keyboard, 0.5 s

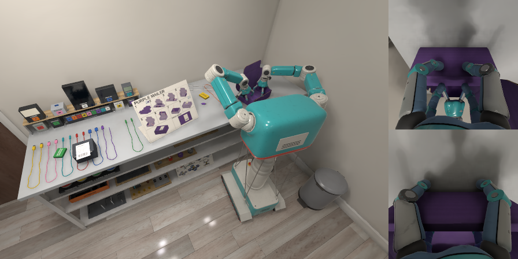R 582 957 1350, 3 100 3, -12 3 -99, 108, tips 0 -61 123, 61 0 123, 0 61 123, -60 0 123. L 426 900 1223, 39 87 30, -92 35 18, 51, tips 0 31 123, 32 0 123, 0 -32 123, -33 0 123. Base. Camera 973, 0 73 69, 100 0 0

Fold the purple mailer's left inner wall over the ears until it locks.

R> x1 index -1 0 0 L> d8 f8 w6 k3 j5 x1 thumb 0 -1 -1 index -2 0 0 middle 0 4 -1 ring 5 0 -1
